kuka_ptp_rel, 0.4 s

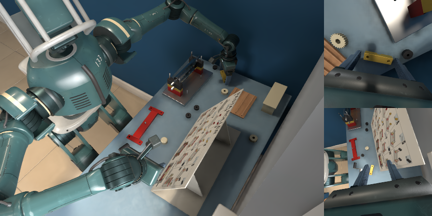R joints 102 45 -87 97 -56 75 -40, 458 -90 278, -7 57 -82, 100 5 -5, 50. L joints 85 83 -107 80 -87 69 -141, 380 575 16, -1 0 -100, -68 73 1, 94. Torso joints 328. Base. Camera 698 -301 950, -40 45 -80, 81 59 -7

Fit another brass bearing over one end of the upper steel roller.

L: PTP_REL {A1 -0.06, A2 -0.02, A3 -0.02, A4 -0.09, A5 0.06, A6 -0.02, A7 -0.08}
L: GRIP(64.8)
